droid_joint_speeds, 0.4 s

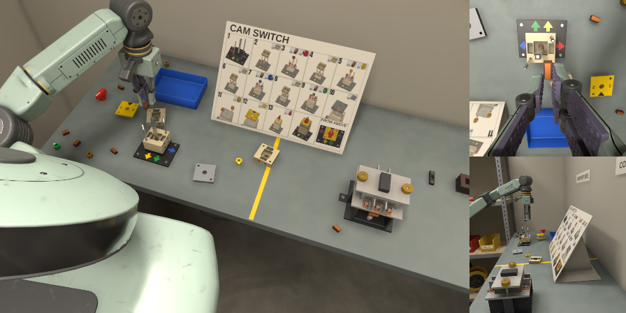R joints -63 109 72 95 67 107 150, 688 96 186, -5 1 -100, 16 99 0, 10. Torso joints 580. Base. Camera 24 -224 885, 59 7 -80, 16 -99 2

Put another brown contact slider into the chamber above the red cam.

[-0.08, -0.24, 0.19, 0.27, 0.22, -0.21, -0.06, 0.93, 0.000, 0.000, 0.000, 0.000]
